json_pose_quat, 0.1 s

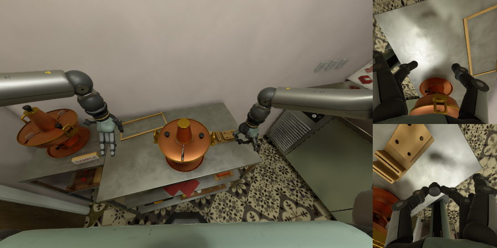R 523 -327 123, 1 1 -100, -45 -89 -1, 21, tips 0 -21 144, 23 82 144, 0 18 146, -23 81 144. L 507 337 206, -1 -1 -100, 100 -7 -1, 71, tips 0 45 145, 23 -101 131, 0 -44 147, -23 -101 131. Base. Head -1 49. Camera 134 -2 726, 66 -2 -75, -2 -100 0
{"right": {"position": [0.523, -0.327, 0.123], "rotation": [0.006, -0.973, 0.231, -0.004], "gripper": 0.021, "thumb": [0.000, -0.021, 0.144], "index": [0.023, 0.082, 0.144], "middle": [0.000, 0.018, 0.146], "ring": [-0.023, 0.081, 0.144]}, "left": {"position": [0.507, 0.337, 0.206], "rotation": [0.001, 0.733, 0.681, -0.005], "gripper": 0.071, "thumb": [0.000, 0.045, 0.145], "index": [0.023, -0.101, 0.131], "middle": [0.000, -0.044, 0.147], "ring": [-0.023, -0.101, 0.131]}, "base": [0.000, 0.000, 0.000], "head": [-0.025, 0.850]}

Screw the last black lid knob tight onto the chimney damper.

{"right": {"position": [0.522, -0.290, 0.164], "rotation": [0.006, -0.984, 0.176, 0.000], "gripper": 0.006, "thumb": [0.000, -0.006, 0.139], "index": [0.023, 0.079, 0.144], "middle": [0.000, -0.004, 0.137]}, "left": {"gripper": 0.073, "thumb": [0.000, 0.046, 0.145], "index": [0.023, -0.103, 0.128], "middle": [0.000, -0.045, 0.147], "ring": [-0.023, -0.103, 0.129]}, "head": [-0.022, 0.850]}
